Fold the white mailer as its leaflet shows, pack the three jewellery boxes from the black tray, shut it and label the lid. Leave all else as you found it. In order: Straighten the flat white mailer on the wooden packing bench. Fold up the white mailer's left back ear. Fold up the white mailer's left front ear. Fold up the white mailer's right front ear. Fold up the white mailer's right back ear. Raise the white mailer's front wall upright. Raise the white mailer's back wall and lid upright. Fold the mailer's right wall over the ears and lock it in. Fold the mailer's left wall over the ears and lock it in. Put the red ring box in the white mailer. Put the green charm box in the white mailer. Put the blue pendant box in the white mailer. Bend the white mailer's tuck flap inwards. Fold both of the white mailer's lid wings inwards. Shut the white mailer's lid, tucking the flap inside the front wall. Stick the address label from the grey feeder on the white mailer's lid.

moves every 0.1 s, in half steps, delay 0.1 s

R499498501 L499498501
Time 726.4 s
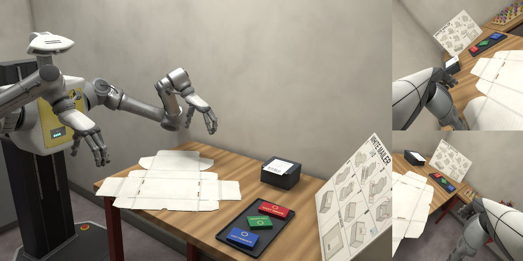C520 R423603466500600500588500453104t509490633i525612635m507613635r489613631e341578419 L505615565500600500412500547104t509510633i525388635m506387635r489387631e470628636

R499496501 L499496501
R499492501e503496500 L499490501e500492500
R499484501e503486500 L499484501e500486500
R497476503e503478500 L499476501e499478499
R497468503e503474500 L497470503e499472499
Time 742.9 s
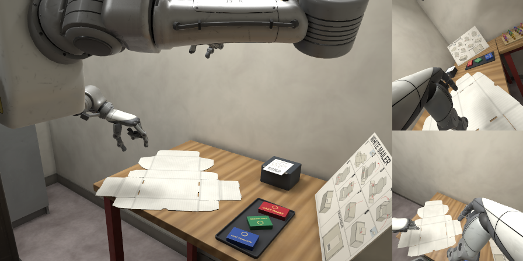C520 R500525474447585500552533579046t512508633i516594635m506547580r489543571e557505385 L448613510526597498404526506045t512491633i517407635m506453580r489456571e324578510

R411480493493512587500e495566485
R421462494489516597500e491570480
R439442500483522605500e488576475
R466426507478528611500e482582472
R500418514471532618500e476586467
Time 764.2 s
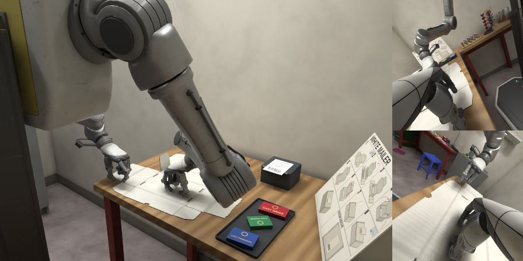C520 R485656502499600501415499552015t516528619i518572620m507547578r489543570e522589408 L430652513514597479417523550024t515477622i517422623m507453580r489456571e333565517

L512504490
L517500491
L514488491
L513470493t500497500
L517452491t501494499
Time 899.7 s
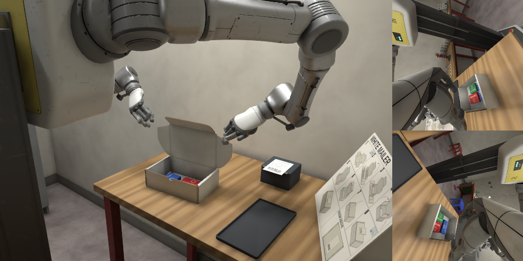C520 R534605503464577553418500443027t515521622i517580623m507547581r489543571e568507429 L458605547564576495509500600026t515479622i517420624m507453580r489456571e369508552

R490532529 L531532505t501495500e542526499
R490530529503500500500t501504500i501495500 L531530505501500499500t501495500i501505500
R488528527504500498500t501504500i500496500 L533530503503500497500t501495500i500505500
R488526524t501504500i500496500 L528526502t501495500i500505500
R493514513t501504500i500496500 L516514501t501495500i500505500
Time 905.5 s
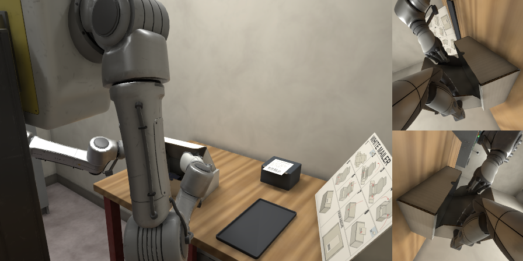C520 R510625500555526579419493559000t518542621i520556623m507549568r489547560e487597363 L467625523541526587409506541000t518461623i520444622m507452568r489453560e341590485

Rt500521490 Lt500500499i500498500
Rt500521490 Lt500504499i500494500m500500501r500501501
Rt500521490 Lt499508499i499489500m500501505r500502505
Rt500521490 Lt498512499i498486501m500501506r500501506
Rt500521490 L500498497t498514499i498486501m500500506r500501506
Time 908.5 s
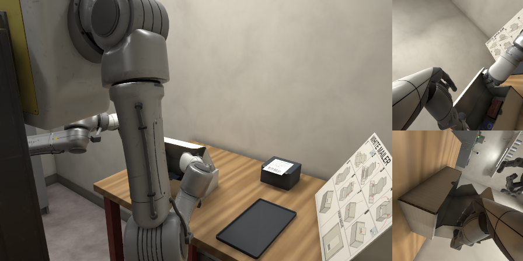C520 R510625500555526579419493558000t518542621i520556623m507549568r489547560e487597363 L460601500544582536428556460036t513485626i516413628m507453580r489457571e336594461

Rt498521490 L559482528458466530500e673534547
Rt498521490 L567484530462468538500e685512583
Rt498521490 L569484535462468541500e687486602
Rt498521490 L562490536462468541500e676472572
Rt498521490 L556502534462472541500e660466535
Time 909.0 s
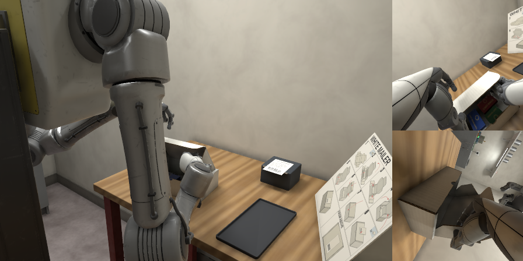C520 R510625500555526579419493558000t518542621i520556623m507549568r489547560e487597363 L477597508509599504440509421036t513485626i516413628m507453580r489457571e388597480

Rt498521490 L542522523461480535500e615468518
Rt498521490 L520546514464490527500e557476527
Rt498521490 L503550508475498518500e511484538
Rt498521490 L495538506490500507500e486490539
Rt498521490 L494522503e481496526
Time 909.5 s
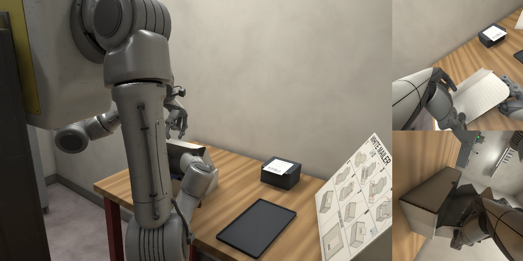C520 R510625500555526580419493558000t518542621i520556623m507549568r489547560e487597363 L484607511484595474452469418036t513485626i516413628m507453580r489457571e403591488

Rt498521490 Le492498512
Rt498521490
Rt498521490
Rt496515493i503483489
Rt496512495i503486491
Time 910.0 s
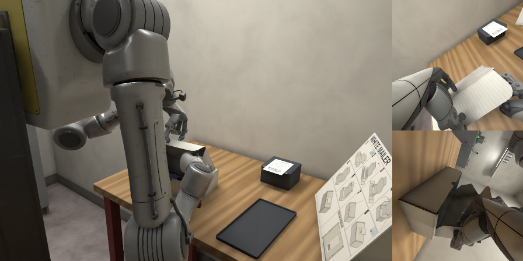C520 R510625500555526579419493558000t518542621i520556623m507549568r489547560e487597363 L483609511484595474452469418036t513486626i516413628m507453580r489457571e401591489

Rt496514494i503485490
Rt496516493i503483489 L496500502t500499501
Rt496515494i503485490
Rt495509496i502490493m500500499r499500499
Rt495508497i502491495
Rt495508497
Rt495509497m500500501r500500501
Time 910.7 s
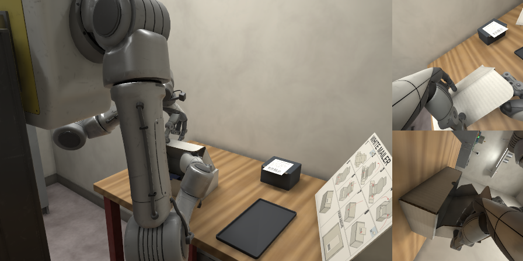C520 R510625500555526579419493558000t518542621i521556623m507549567r488547559e487597363 L483609512484595474452469418036t513485627i516413628m507453580r489457571e401591489

Rt496512495i501489493
Rt496514494i501487492 Lt500499499
Rt497510496i501490494
Rt499503499i501496498
Rt500499500i502500500
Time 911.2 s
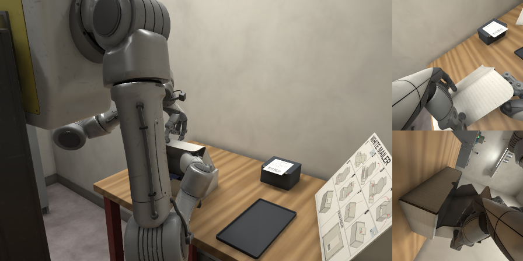C520 R510625500555526579419493558000t518541621i520556622m507549568r489547560e487597363 L483609512484595474452469418035t514485626i516413628m507453580r489457571e401591489

Ri502501500
Rt500499500i501501500
Ri500502500
Rt500498500i500504500 Lt500501500
Rt499493500i499510501m500499504r500498503
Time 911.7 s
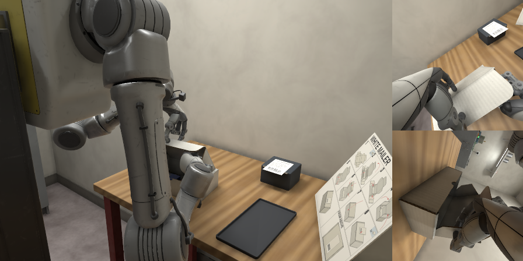C520 R510625500555526579419493558000t518538622i521558623m507549568r489547560e487597363 L483609512484595474452469418035t514485626i516413628m507453580r489457571e401591489

Rt498488500i498512501m500499506r500499505
Rt498485500i497513501m500500506r500499506
R496498499t498488500i497512500m500500506r500499506
Rt498490502i497512500m499499506r501499505
Ri498510501r501498504 Lt500500501
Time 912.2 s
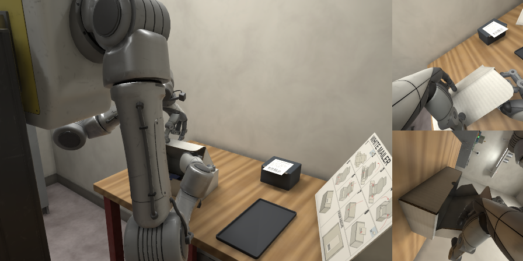C520 R510625500555526579419493558022t515523622i518574624m507548575r489545567e487597363 L483609512484595474452469418036t513485626i516413628m507453580r489457571e401591489

Rm500499503
Rt500500499
hold
Rt500501500
hold
R494496492
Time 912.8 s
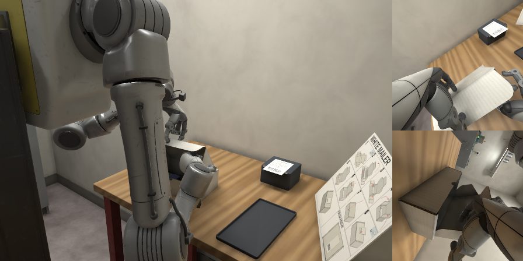C520 R510625500555526579419493558031t514518623i516584625m507547580r490543571e487597363 L483609512484595474452469418036t513485626i516413628m507453580r489457571e401591489

R476488467
R459478439500502500500
R457474426499506501500 L497498497500500500500t500499500
R472476430497514506500
R517484456495534514500
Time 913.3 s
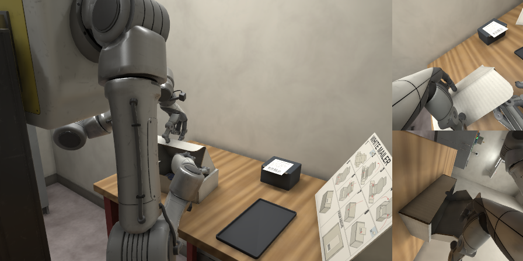C520 R502621486557528577421493561031t514518624i516584625m507547580r490543571e479592348 L483609512484595473452469418036t513485626i516413628m507453580r489457571e401591489

R559494481492552520500 Lt500499499
R580498493489558523500
R585498497489560523500
R585498497488560522500
R585498495488560522500
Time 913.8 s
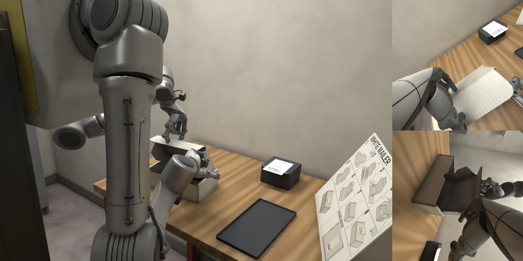C520 R521621480579547540461487591031t514518624i516584625m507547580r490543571e478595355 L483609512484595473452469418035t514485626i516413628m507453580r489457571e401591489

R586498496488560524500e515524577 Lt500498500
R586496502487556526500e552522585
R590498516483546533500e571518600
R580500531481528540500 L499500499
R547498550483496544500
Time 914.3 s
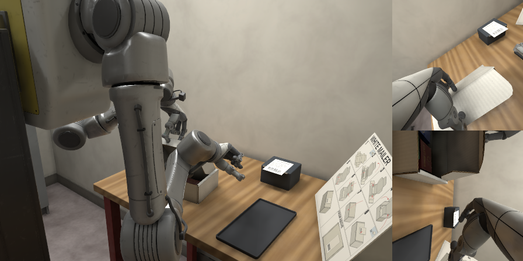C520 R545622479571570495510497599031t514518624i516584625m507547580r490543571e490600377 L483609512484595473452469418034t514483625i516413628m507453580r489457571e401591489

R515498560487468543500
R496498562491452538500
R488498560495448537500
R485498560495446537500
R483500561497446535500 Lt500501501
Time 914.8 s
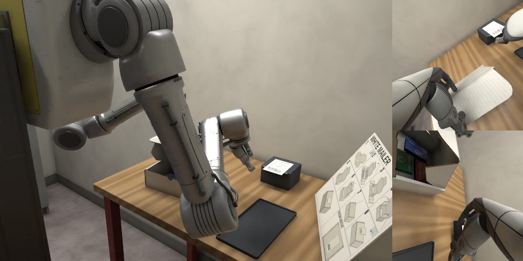C520 R547624494544590503479507598031t514518624i516584625m507547580r490543571e513594387 L483609512484595473452469418033t514483625i516413628m507453580r489457571e401591489

R485500563498446537500e590448560
R485502563498446537500e576446577
R484502564498446537500e562446594 Lt500501500
R478504567497448535500e540448615 Lt500501500
R461512573498450534500 Lt500502500
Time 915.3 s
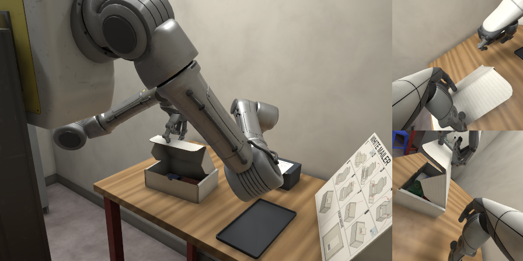C520 R541626513504599513429494570031t514518624i516584625m507547580r490543571e538578411 L483609512484595474452469418034t514484626i516413628m507453580r489457571e401591489

R439522574498456531500
R416532563499472518500
R398540550500488508500
R394548537
R400548527
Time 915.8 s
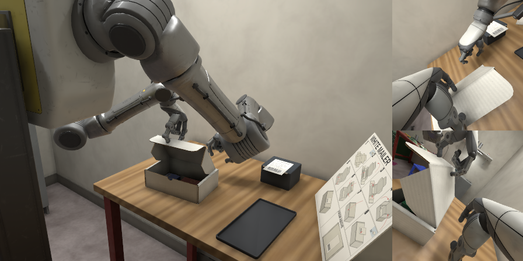C520 R522634530482598510415479549031t514518624i516584625m507547580r490543571e531574433 L483609512484595473452469418036t513485626i516413628m507453580r489457571e401591489

R424542502
R453530483
R480516484
R494504495
hold
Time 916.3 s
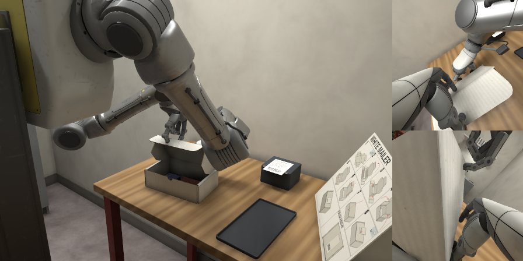C520 R505644531482598510415479549031t514518624i516584625m507547580r490543571e522580433 L483609512484595473452469418036t513486626i516413628m507453580r489457571e401591489

hold
L496506496513500493500e472504512
L493514490526500484500e447506519
R497496497 L490520488532500481500t500499501e439510509
L488522486531500482500e445514495
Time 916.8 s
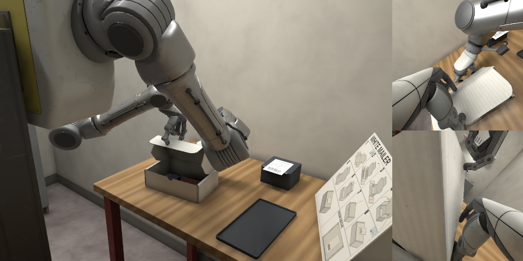C520 R505644531482598510415479549031t514518624i516584625m507547580r490543571e522580433 L483611511491599486450483415036t513486626i516413628m507453580r489457571e392592491

L490524488531500482500e449514487
L493528490532500481500t500499500e450512486
L494532492532500481500e450510486
L496536493531500482500e456508486
L497542497529500484500e461506488
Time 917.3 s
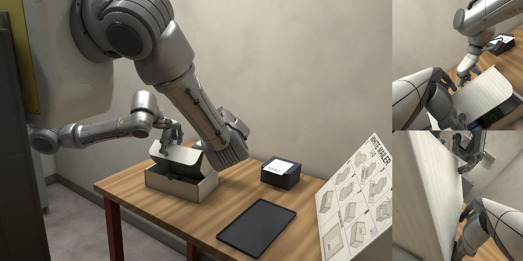C520 R505644531482598510415479549031t514518624i516584625m507547580r490543571e522581433 L482617510506599512450514414037t513486627i516413628m507453580r489457571e382595488

L500548503526500484500e469504492
L500548503517500488500t500497499
L500546503508502494500
Rt500499499 L497540500t501493499m499499504
L494534495497500500500t501492499
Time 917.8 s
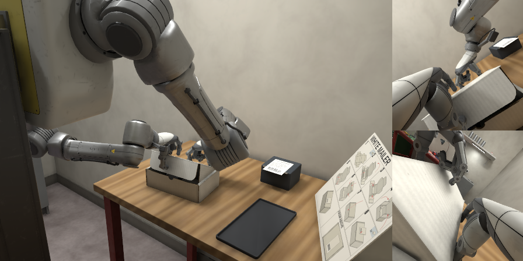C520 R505644531482598510415479549031t514518624i516584625m507547580r490543571e522580433 L482629510517594530453535419039t513489626i516413628m507453579r489457571e374597484

L493524493486500506500t501492499m500500503
Ri501500499 L493516493476500513500t501492499
L493514496469500518500t501493499i500502500m500501500e520498508
L493514496468500519500t501494500i500503500m500500499e523496513
L493516496468498519500i500504500e527494512
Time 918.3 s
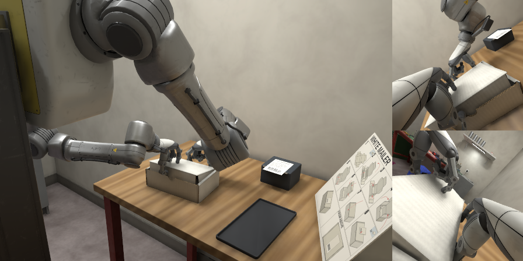C520 R505644531482598510415479549031t514517623i516584624m507547580r490543571e522580433 L481634508509598516450518415034t514482626i516411627m507453582r489457571e376597484

Ri500499500 L496516496469498518500m500500499
Rt500500501 L498510496479500511500t500501500i501505500
Ri500499501 Lt499506500
Lt499507501
hold
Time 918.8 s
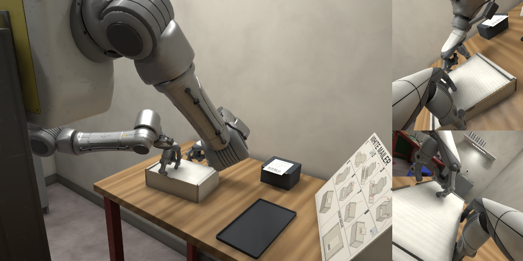C520 R505644531482598510415479549031t514517623i516583624m507547580r490543571e522580433 L480637507498600496450495413031t514480626i516413627m506453580r489457571e380596486

R501496501t500502499i500498499 L498498496499502501500t500500497i500504498
R516478512t501505499i501495499 L501468501499512501500t501495496i500506497
R532456522t502508499 L503434511500524500500i500504497
R545430507t501508500i500496500 L508436521500542497500i501504498
R555412483501496496500t500501500i500495500 L514458529500556497500e480460586
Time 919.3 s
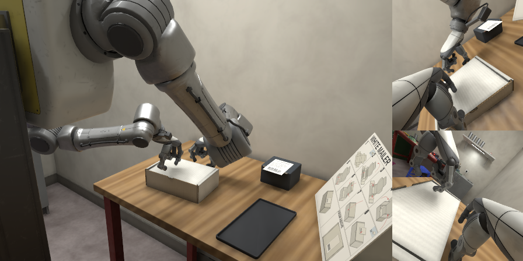C520 R509640534482598510415479549025t515522623i517579624m507547580r490543571e524578436 L480630508497600496442495418028t515480623i516418624m506453580r489457571e380594490

R561418464502482489500 L516472529500562497500i500504500e479450595
R565434454504466479500t500500499 L515476531501566496500t500498500
R562460454505456472500 L515478531501564496500
R557478457505452469500t501506499i501495498m500500499r500500499 L514480532498564496500t500498500
R553488459505450469500t500501500i500499500m500501500r499500500 L512480534498564496500t500500499i500501500
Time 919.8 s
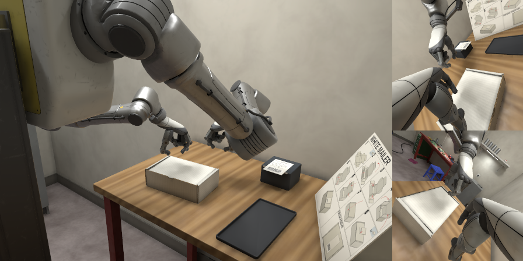C520 R528621524497599511403494524019t516525622i517574624m507547580r490543571e540568430 L485621517497600499405497469024t515478622i517423624m506453580r489457571e375578518

R552492456505448469500t500501500i500499500 L515478533498564496500t500496499i500504499m500500499
R551494455506448467500t500500501i500502501m500500501r500500501 L517480532500564497500t500499500i500499500m501500500
R552492456506448467500i500501500 L514480532500564497500t500498500i500501500m501500500
R554492454506450467500t500501500 L514478532498564496500i500498500m500500501
R554494454506450467500 L514478532498558496500i500499500
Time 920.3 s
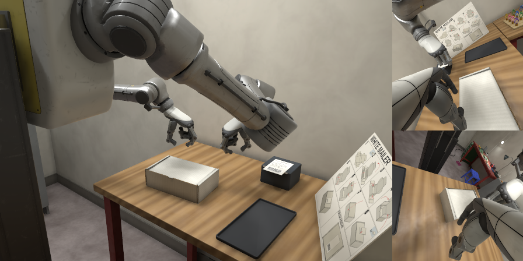C520 R543619513519596522406524477017t516527622i518574624m507547581r489543571e549561424 L490617526499600500405499530021t515476622i517424623m507453580r489457571e381554537

R552494456505450466500 L509484520500536497500
R553496459506452467500
R550504462512456464500
R547516467517460461500
R543532480524470457500
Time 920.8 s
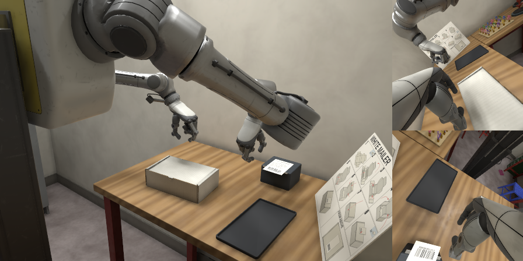C520 R558618504534585540433551446016t516528622i518574623m507547581r489543571e556557414 L492614530501600500414500550021t515475622i517423623m507453581r489457571e384549540

R537548493533480457500
R527562509541488459500
R517564516544494465500
R505540510529498478500
R496512502
